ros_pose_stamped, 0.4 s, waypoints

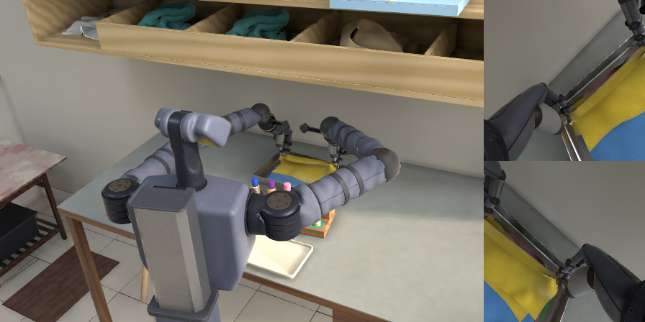R 657 -290 78, 0 0 -100, 98 -18 0, 0, tips 16 34 123, 24 45 124, 6 42 123, -10 43 56, -22 41 51. L 720 -82 68, -5 2 -100, -89 45 5, 0, tips 19 -39 123, 26 -51 125, 5 -39 121, -10 -43 56, -22 -42 51. Base. Camera -1021 -513 1128, 81 28 -52, 27 -96 -10
right_pose: {position: {x: 0.6567, y: -0.2904, z: 0.0785}, orientation: {x: -0.767, y: -0.641, z: 0.001, w: 0.000}}
right_gripper: {position: 0.0000}
right_thumb: {thumb_x: 0.0163, thumb_y: 0.0343, thumb_z: 0.1232}
right_index: {index_x: 0.0235, index_y: 0.0452, index_z: 0.1240}
right_middle: {middle_x: 0.0056, middle_y: 0.0425, middle_z: 0.1226}
right_ring: {ring_x: -0.0101, ring_y: 0.0425, ring_z: 0.0560}
right_little: {little_x: -0.0218, little_y: 0.0414, little_z: 0.0509}
left_pose: {position: {x: 0.7197, y: -0.0819, z: 0.0683}, orientation: {x: 0.522, y: -0.852, z: -0.020, w: 0.015}}
left_gripper: {position: 0.0000}
left_thumb: {thumb_x: 0.0189, thumb_y: -0.0390, thumb_z: 0.1228}
left_index: {index_x: 0.0256, index_y: -0.0505, index_z: 0.1250}
left_middle: {middle_x: 0.0051, middle_y: -0.0388, middle_z: 0.1205}
left_ring: {ring_x: -0.0100, ring_y: -0.0433, ring_z: 0.0557}
left_little: {little_x: -0.0217, little_y: -0.0416, little_z: 0.0506}
base: {forward: 0.0000, left: 0.0000, turn_left: 0.000}

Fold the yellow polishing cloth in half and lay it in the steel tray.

right_pose: {position: {x: 0.6367, y: -0.2836, z: 0.1204}, orientation: {x: -0.767, y: -0.641, z: 0.001, w: 0.001}}
right_thumb: {thumb_x: 0.0203, thumb_y: 0.0690, thumb_z: 0.1060}
right_index: {index_x: 0.0172, index_y: 0.0294, index_z: 0.1158}
right_middle: {middle_x: 0.0035, middle_y: 0.0298, middle_z: 0.1142}
right_ring: {ring_x: -0.0103, ring_y: 0.0428, ring_z: 0.0556}
right_little: {little_x: -0.0214, little_y: 0.0412, little_z: 0.0514}
left_pose: {position: {x: 0.7061, y: -0.0754, z: 0.1180}, orientation: {x: 0.520, y: -0.854, z: -0.004, w: 0.003}}
left_thumb: {thumb_x: 0.0202, thumb_y: -0.0705, thumb_z: 0.1056}
left_index: {index_x: 0.0186, index_y: -0.0344, index_z: 0.1173}
left_middle: {middle_x: 0.0036, middle_y: -0.0294, middle_z: 0.1143}
left_ring: {ring_x: -0.0101, ring_y: -0.0436, ring_z: 0.0554}
left_little: {little_x: -0.0210, little_y: -0.0408, little_z: 0.0515}
